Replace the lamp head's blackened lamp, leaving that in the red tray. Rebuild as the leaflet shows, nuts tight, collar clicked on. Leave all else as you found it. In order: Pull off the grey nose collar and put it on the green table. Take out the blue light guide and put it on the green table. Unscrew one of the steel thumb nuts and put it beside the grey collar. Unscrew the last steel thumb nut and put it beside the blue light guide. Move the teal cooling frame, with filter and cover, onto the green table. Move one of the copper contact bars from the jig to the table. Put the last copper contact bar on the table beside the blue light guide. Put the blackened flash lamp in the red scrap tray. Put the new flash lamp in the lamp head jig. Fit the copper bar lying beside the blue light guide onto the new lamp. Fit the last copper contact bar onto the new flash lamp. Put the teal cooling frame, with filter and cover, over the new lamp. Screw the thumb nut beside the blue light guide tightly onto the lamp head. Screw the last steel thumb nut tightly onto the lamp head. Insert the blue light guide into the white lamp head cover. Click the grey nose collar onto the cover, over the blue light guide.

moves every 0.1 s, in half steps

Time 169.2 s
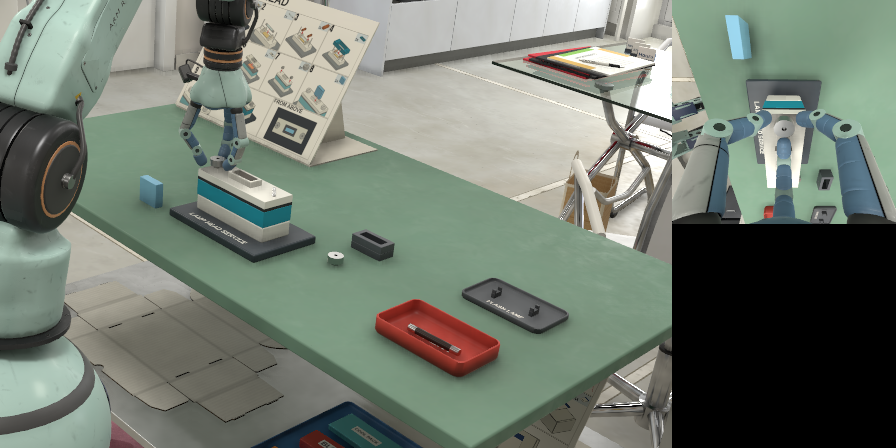C523 R470636621501600500593499537033t500475647i521512646m479512646e453527549

R500500500500382500500
R500500500499382498500
R500500500499380498500
R500500500499380498500
R500500500500380500500
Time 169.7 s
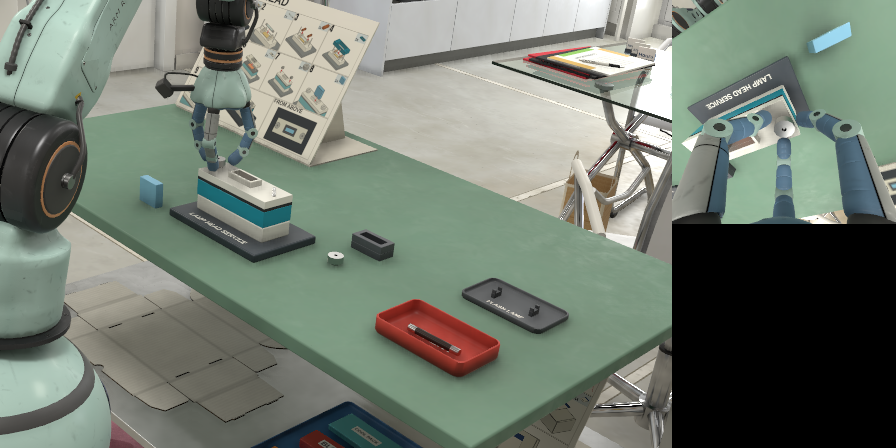C523 R470636621501600500507500600033t500475647i521512646m479512646e453527549

R500500500498382501500
R500500500499382498500
R500500500499380498500
R500500500499380498500
R500500500500380500500
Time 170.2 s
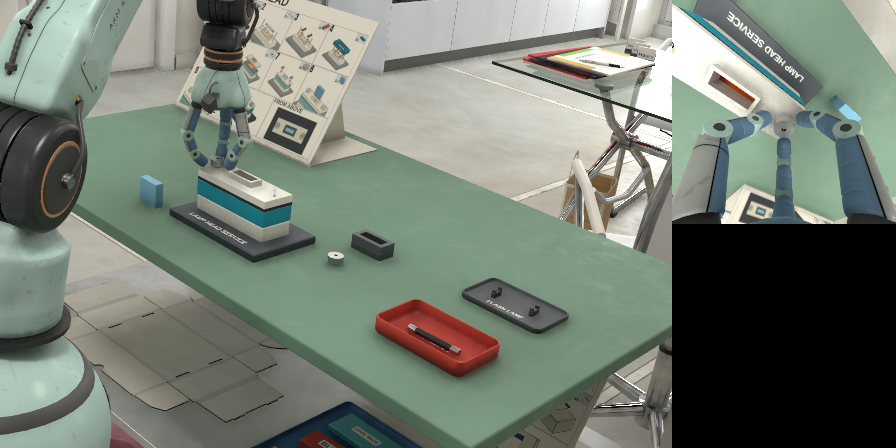C523 R470636621500600500413500550033t500475647i521512646m479512646e453527549

R500500500500382500500
R500500500499382498500
R500500500499382498500
R500500500500380500500t500506500i496497500m504498500
R500500500500380500500
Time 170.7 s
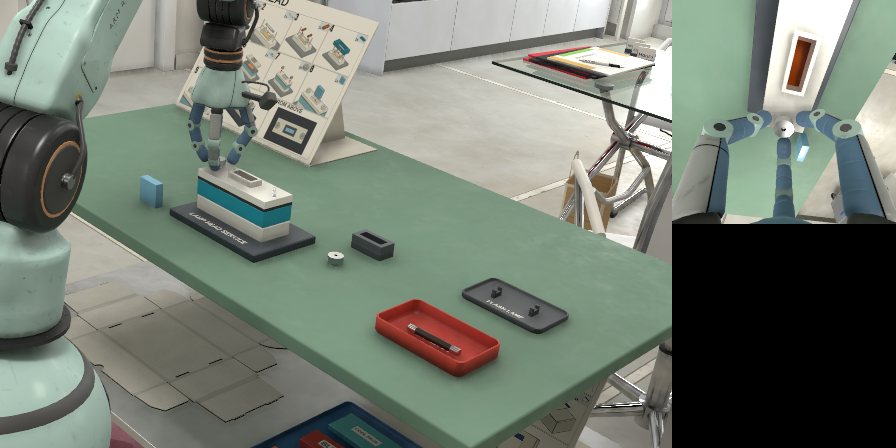C523 R470636621500600500417500444032t500476647i520512646m479512647e453527549

R500500500500388500500t500506500m504498500
R500500500500432500500t500506500i496498500m504497500
R500500500500474500500t500501499i496498500m504497500
Ri496498500m504497500
R500500500t500504498i498498498m503498498
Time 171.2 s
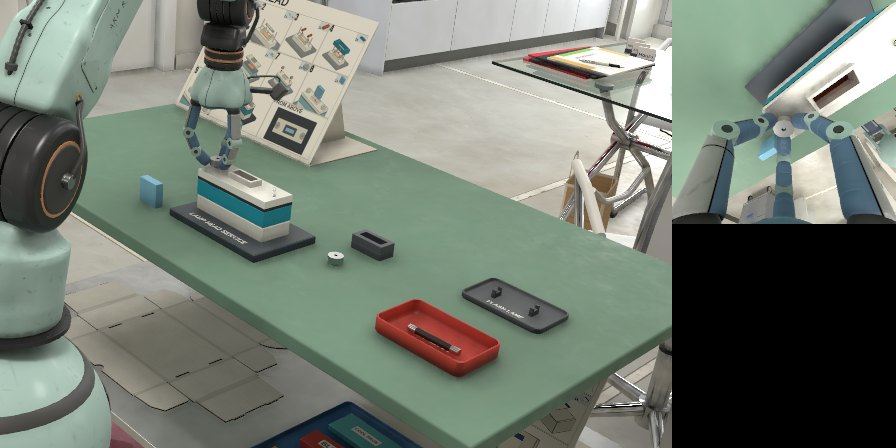C523 R470636621500600500458500409022t500481647i516509647m483509647e453527549

R500500500500508500500t500509497i494496496m507496496
R501500502500550500500t500513496i489494494m512494494
R500500500500596500500i488493494m512493494
R502500499500616500500
R500500497500620500500m511492494
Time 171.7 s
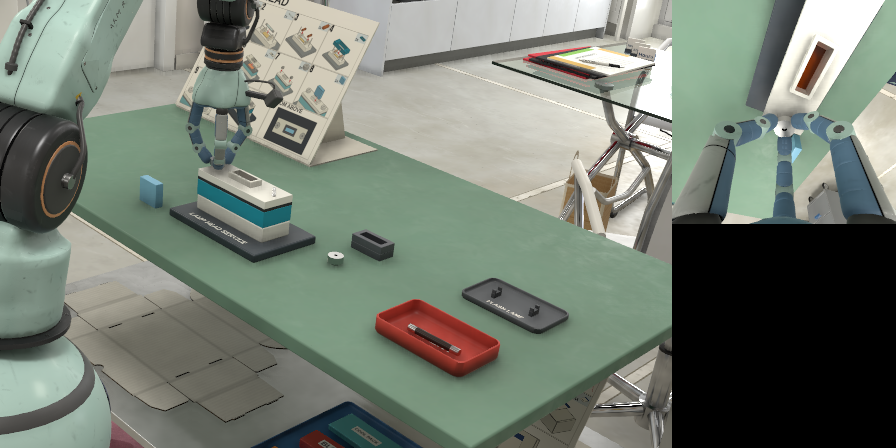C523 R470636621500600500414500448019t500484647i515509646m485510646e453527549

R499500498500620500500t500510495
R500500500500620500500
R500500500501618502500
R500500500501618502500
R500500500500620500500
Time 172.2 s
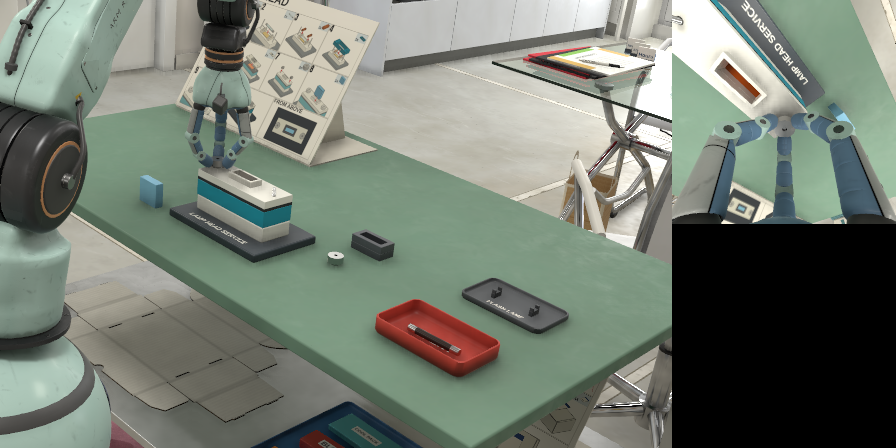C523 R470636621500600500416500555019t500484647i515509646m485509646e453527549

R500500500500620500500
R500498500501620502500
R500498500501620502500
R500500500500622500500
R500500500500620500500
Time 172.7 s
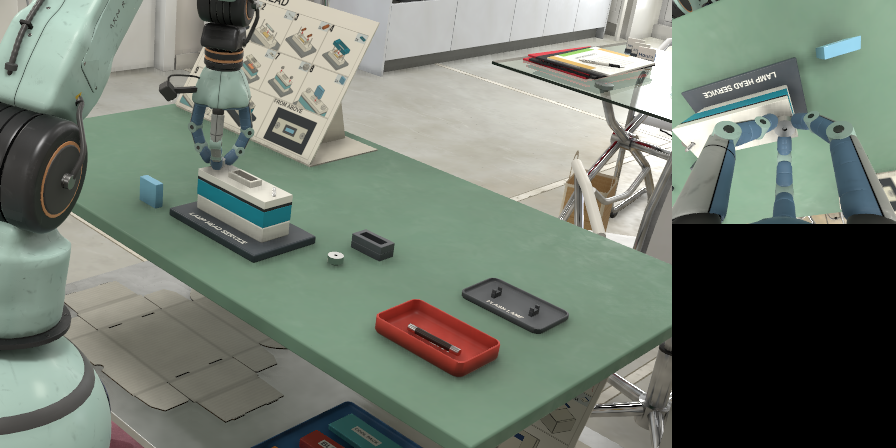C523 R470636621500600500514500599019t500484647i516509646m485509646e453527549

R500498500501618502500
R500498500501618502500
R501500502500618500500
R501500502500620500500
R500498500502620499500
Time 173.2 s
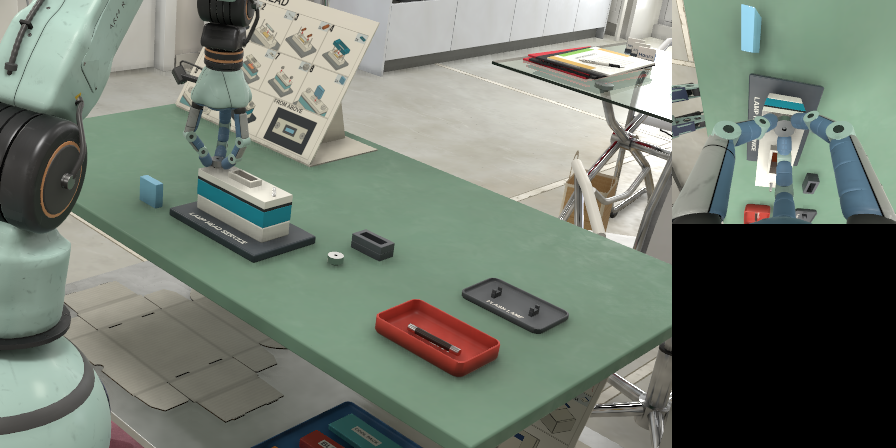C523 R470636621500600499591500542019t500483647i516509646m485509646e453528549

R500498500502618499500
R501500502501618502500
R501500502501620502500
R500498500500618500500
R500498500500620500500
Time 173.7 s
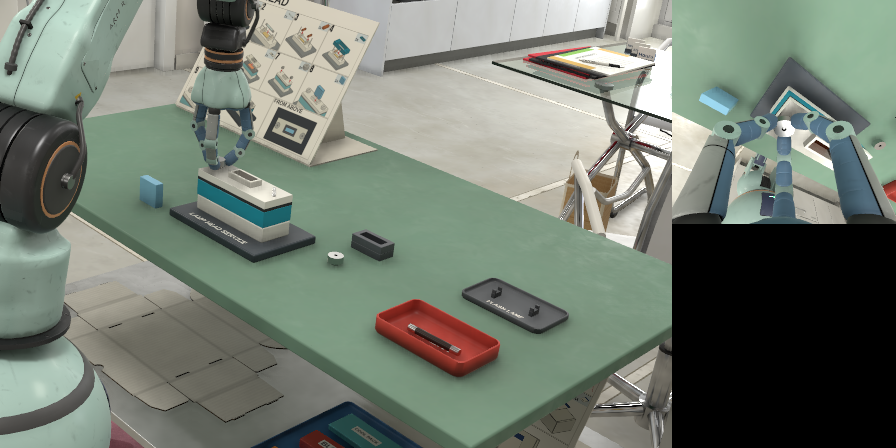C523 R470636621500600500570500429019t500483647i515509646m485509646e453527549

R502500499500622500500
R502500499500612500500
R502498499500570500500
hold
hold
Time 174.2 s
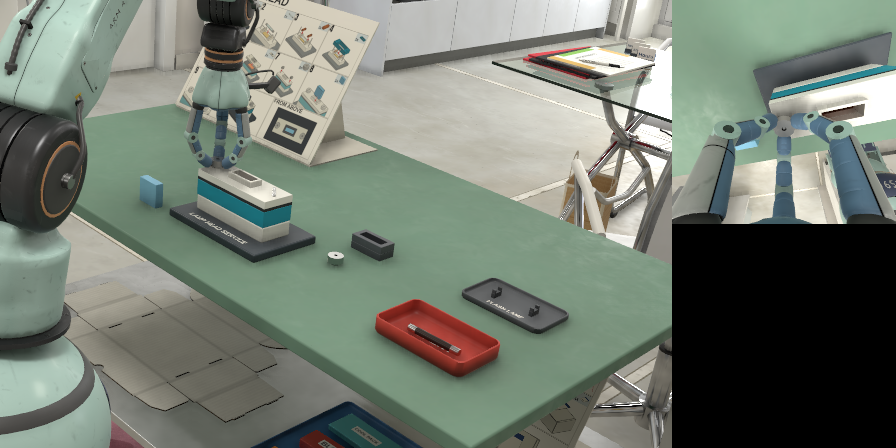C523 R470636621500600500501500400019t500483647i515509646m485509646e453527549

Ri488494494m511492494
Rt500508497i491495495m508494495
R502500499500498500500t500503499i497498499m503498499
R500500500500488500500t500499500i501500500m499501500
R500500500500446500500t500497500i503501500m498502500
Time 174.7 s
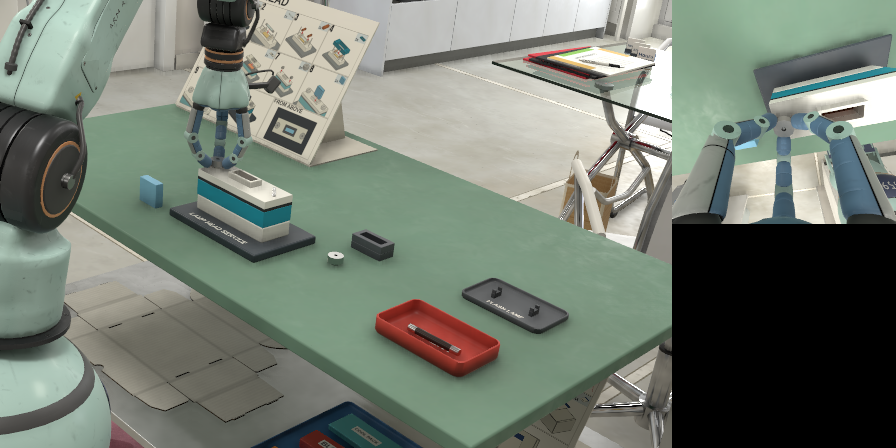C523 R470636621500600500504500400021t500482647i516509647m483509647e453527549

R500500500499404498500t500495500i505502500m496503500
R500500500499384498500t500493500i506503500m495503500
R500500500500382500500t500495499i504502500m497502500
R500500500500382500500t500498499
R500500500500382500500
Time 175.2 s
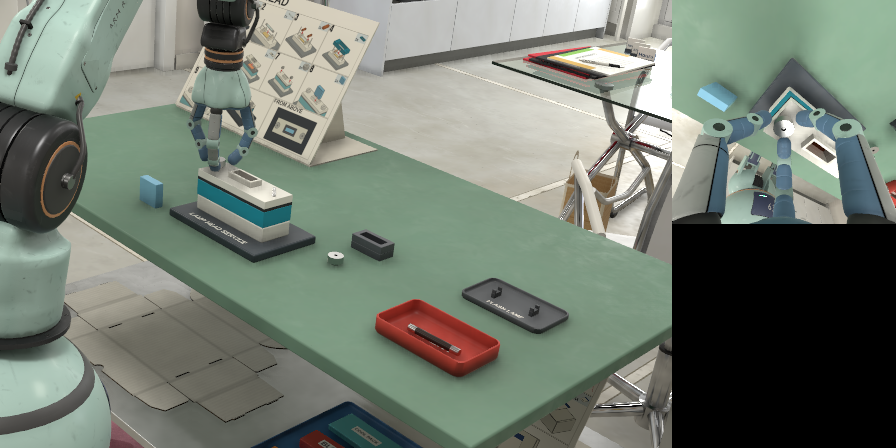C523 R470636621500600500588500452033t500475646i521512646m479512647e453527549

R500500500500382500500
R500500500500382500500
R500500500499382498500
R500500500499382498500
R500500500500378500500
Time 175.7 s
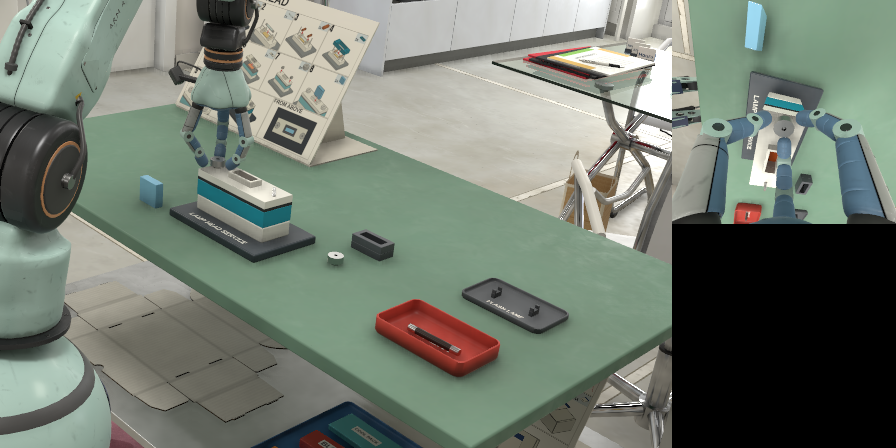C523 R470636621500600500582500558033t500475646i521512646m479512647e453527549

R500500500500380500500
R500500500499382498500
R500500500499380498500
R500500500500380500500
R500500500500380500500
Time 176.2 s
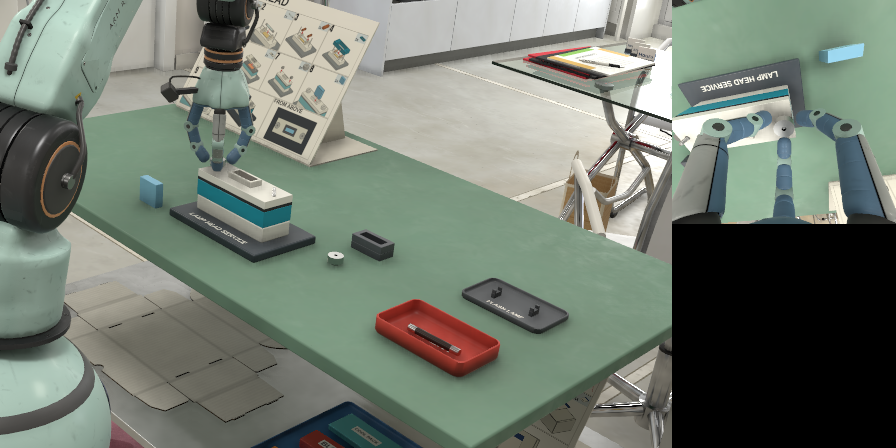C523 R470636621500600500483500598033t500475646i521512646m479512647e453527549

R500500500499382498500
R500500500499382498500
R500500500499380498500
R500500500500380500500
R500500500500380500500
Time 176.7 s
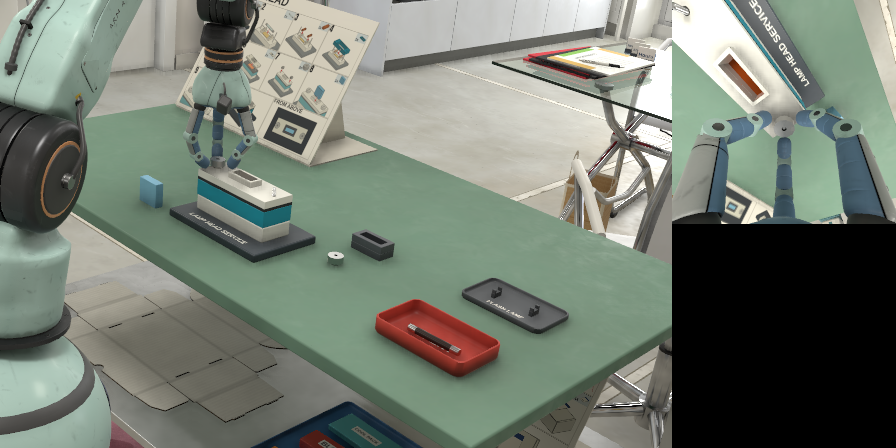C523 R470636621500600500404500527033t500475646i521512646m479512647e453527549

R500500500499380498500t500504500i496498500m504497500
R500500500499378498500
R500500500500390500500t500504500i496498500m504497500
R500500500500430500500t500504500i496498500m505497500
Rt500504500i496498500m505497500
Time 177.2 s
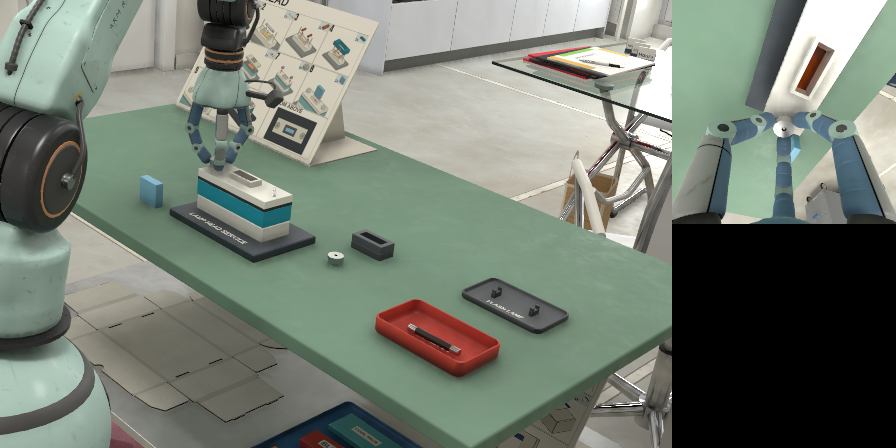C523 R470636621500600500423500436024t500480646i517510646m483509647e453527549

R500500500500496500500t500504500i496498500m501500499
Rt500501500i499499500m503499499
Rt500504498i494497497m508496496
R500500500500508500500t500506497i491495495m512494495
R500500500500546500500
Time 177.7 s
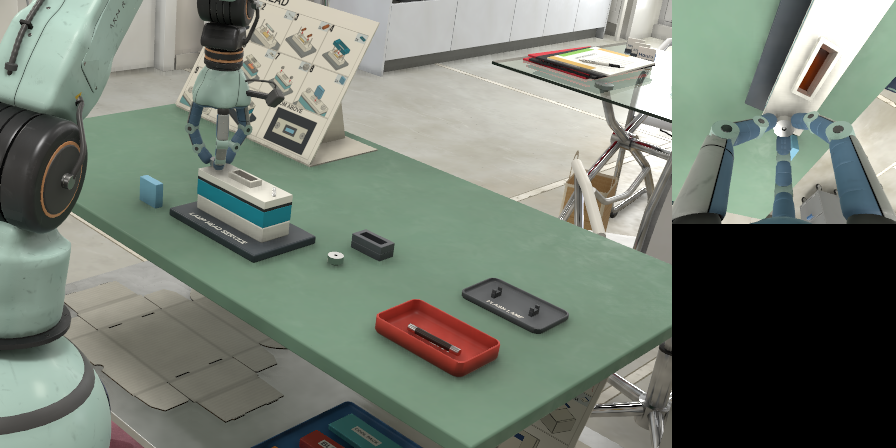C523 R470636621500600500423500436020t500482646i515509647m484508647e453527549

R500500500500588500500m510495495
R502500499500606500500t500506497
R502500499500610500500t500507497i490495495m511494495
R502500499500612500500t500508496i488495494m512493493
R500500500501614502500i488494493m513492493
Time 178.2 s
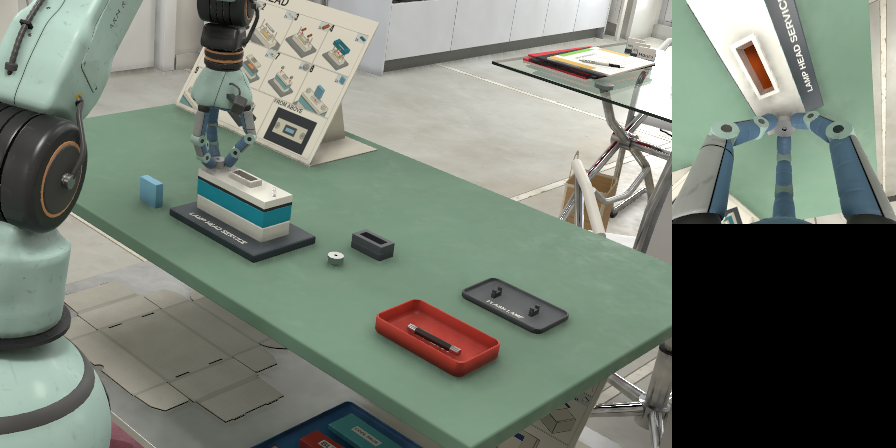C523 R470636621500600500403500524019t500483646i516508646m485509647e453527549

R499500498501612502500
R499498498500608500500i488494494
R500498500500608500500
R500498500500612500500
R500498500501612502500
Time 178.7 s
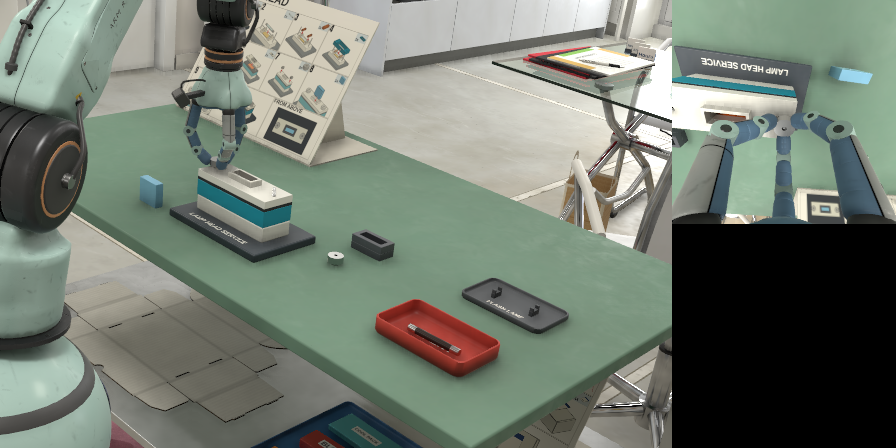C523 R470636621500600500472500596019t500482646i516508646m485508646e453527549

R500500500501612502500
R500498500500612500500
R500498500500608500500
R500500500501612502500
R500498500501612502500
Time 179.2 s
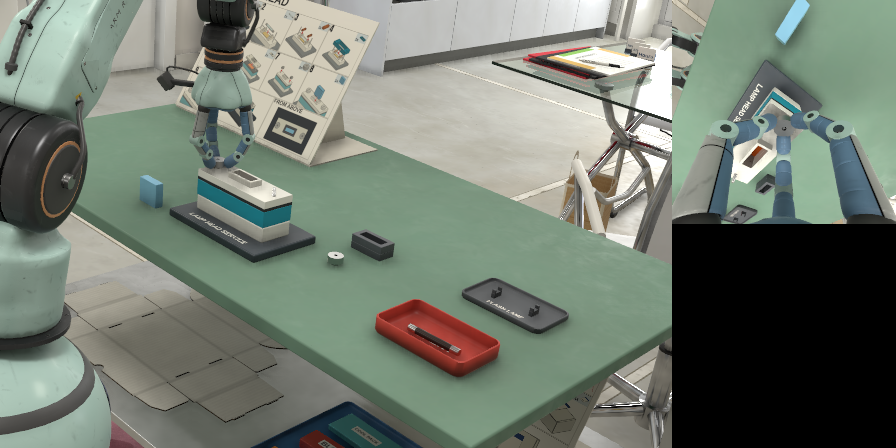C523 R470637621500600500569500572019t500482646i516508646m485508646e453527549

R500498500500610500500
R498500501500612500500
R498498501500612500500
R500498500501610502500
R500500500503612500500
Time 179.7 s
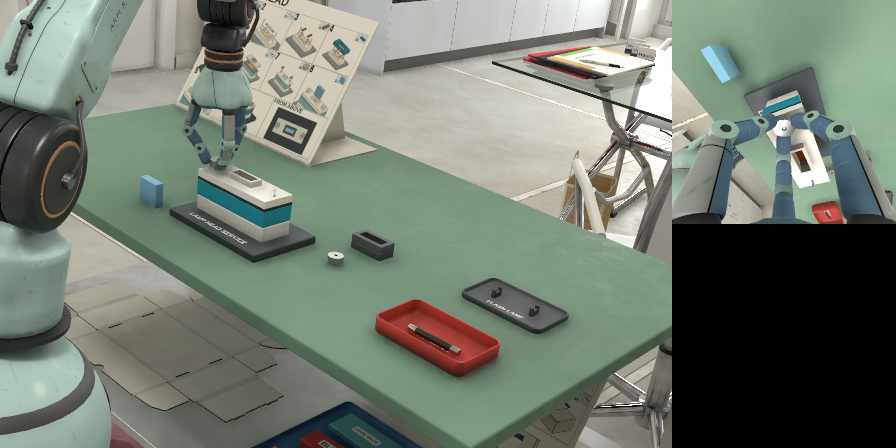C523 R470637621500600500597500477019t500482646i516508646m485508646e453527549

R500498500502610499500
R501498502500608500500
R501500502500612500500i487495494m512493494
R501498502500612500500
R501498502500602500500
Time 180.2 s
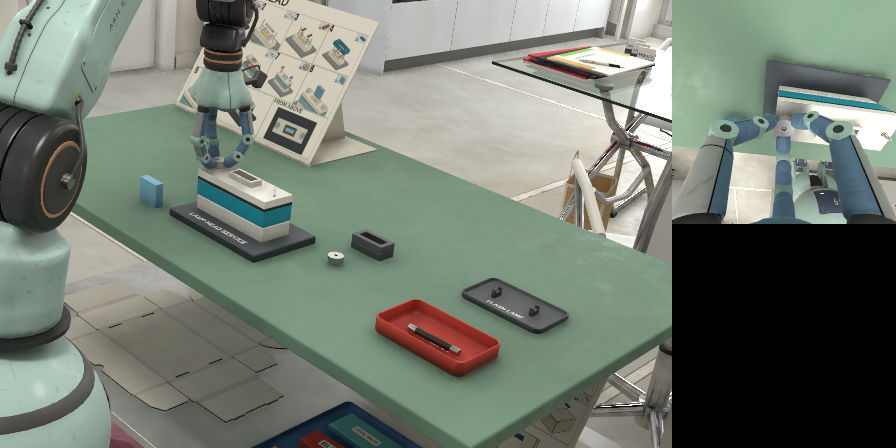C523 R470636621500600500529500404019t500482646i515508646m485508647e453527549

R500500500500566500500
hold
R502498499500504500500t500507497i490496495m511494495
Rt500505498i492497496m509496496
Rt500504498i494497497m507497497
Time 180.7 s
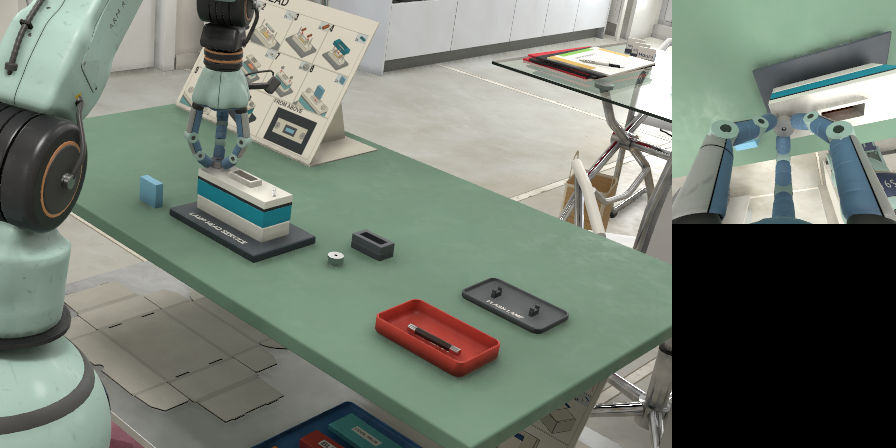C523 R470637621500600500500500400019t500482646i515509646m485508647e453527549

R500500500500498500500t500502499i498499499m503499499
R500500500500488500500t500499500i501500500m499500500
R500498500500446500500t500497500i503502500m497502500
R502500499500404500500t500495500i504502500m496503500
R500500500500386500500
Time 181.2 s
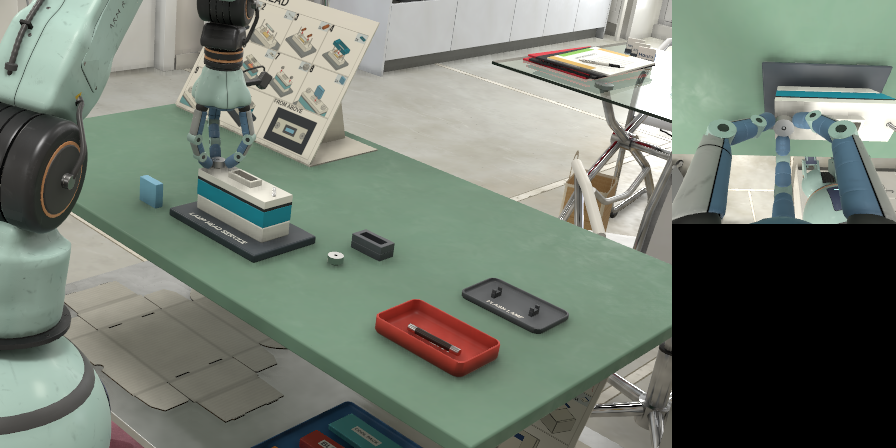C523 R470636621500600500538500408025t500479646i518510646m482509647e453527549

R500500500500384500500t500498500i503501500m496502500
R500500500500382500500t500499500i502501500
R500500500500378500500m499501499
R500500500500382500500i501501500
R500500500500382500500t500499501m500501500
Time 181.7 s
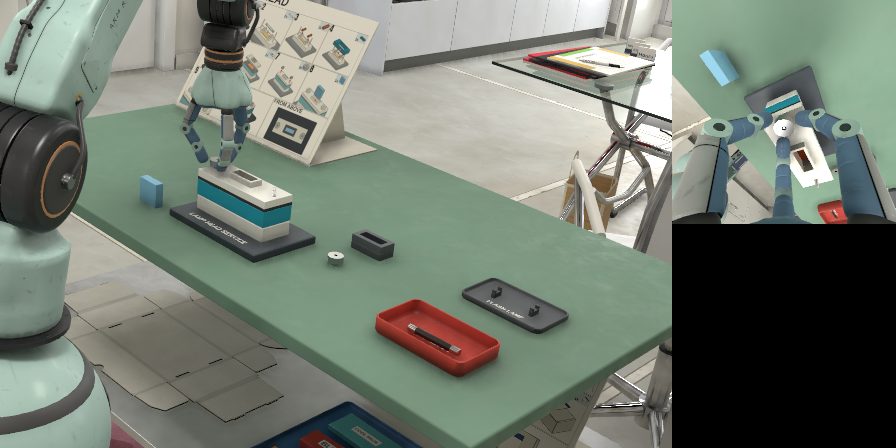C523 R470636621500600500600500493032t500476646i521512646m479511646e453527549

R500500500499380498500
R500500500499382498500
R500500500500380500500
R500500500500380500500
R500500500500382500500
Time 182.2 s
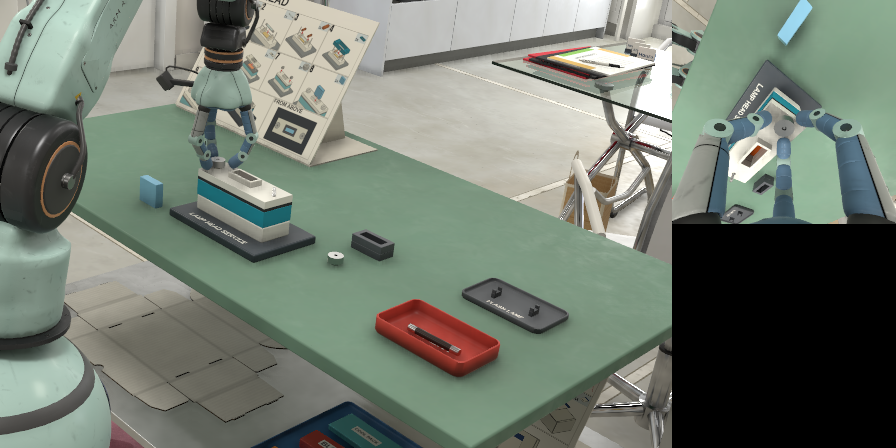C523 R470636621500600500549500587033t500475647i521512646m478512647e453527549

R500500500499382498500
R500500500499382498500
R500500500500380500500
R500500500500382500500
R500500500499380498500
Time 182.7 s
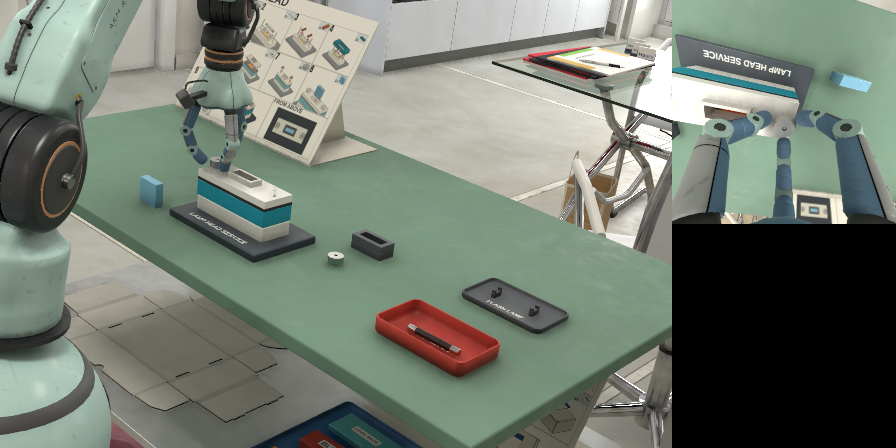C523 R470636621500600500444500583033t500475647i521512646m478512647e453527549

R500500500499380498500
R500500500499382498500
R500500500500380500500
R500500500500380500500
R500500500500380500500
